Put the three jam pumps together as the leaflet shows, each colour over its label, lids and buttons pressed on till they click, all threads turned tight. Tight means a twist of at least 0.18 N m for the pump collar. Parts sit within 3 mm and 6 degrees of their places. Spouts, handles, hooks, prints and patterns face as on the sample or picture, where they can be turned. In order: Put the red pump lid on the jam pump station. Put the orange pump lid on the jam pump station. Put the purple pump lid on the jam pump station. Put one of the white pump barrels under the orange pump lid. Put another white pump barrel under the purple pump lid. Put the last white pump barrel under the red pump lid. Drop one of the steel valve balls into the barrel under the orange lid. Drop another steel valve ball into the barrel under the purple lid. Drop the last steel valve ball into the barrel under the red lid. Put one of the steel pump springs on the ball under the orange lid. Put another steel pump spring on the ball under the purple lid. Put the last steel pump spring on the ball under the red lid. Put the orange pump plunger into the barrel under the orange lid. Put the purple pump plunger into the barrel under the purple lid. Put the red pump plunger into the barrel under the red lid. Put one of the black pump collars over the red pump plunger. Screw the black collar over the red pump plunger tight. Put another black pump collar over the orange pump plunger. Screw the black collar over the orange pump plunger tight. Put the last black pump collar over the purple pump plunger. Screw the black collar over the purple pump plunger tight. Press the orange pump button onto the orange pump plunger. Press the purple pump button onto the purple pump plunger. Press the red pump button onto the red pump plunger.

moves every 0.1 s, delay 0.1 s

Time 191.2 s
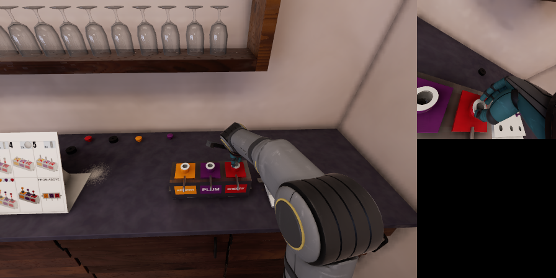C538 R526627378495600498548504588021t513522605i518555605m504556605e533552282

Rm500501500
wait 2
R502490501t500503499
R507480502t500507499i499497500m500498500
R522474504500500499500t500502500i500501500m499500500
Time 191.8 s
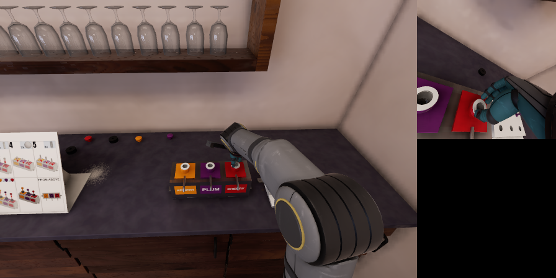C538 R526626378495600498548504588021t513523604i518557605m504557605e534552282

R539475506t500504500i500498500m500499500
R557483509t500497500i500500501
R567491510501500499500t500497500i500499500
R573496511
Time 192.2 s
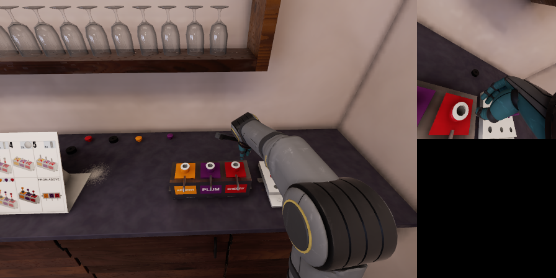C538 R538619380496600498548504588018t513525604i518556606m504556605e537552281

R575499511501500498500
R576502511e518505514
R574506512501500498500
R570518510
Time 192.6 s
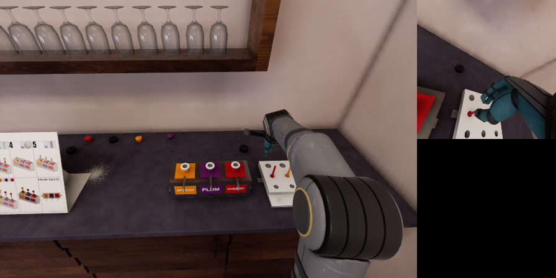C538 R561619383497600499548503588020t513523604i518555605m504556605e541553285

R562530509501500498500
R549540507
R535544505501500498500
R522538504
